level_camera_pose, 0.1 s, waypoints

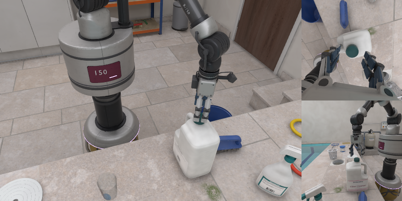R 186 578 600, 0 100 0, -18 0 -98, 77. Camera 898, 0 66 75, 100 0 0
R547645400500600500482500402077

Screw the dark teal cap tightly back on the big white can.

R544633403500600500482500402112
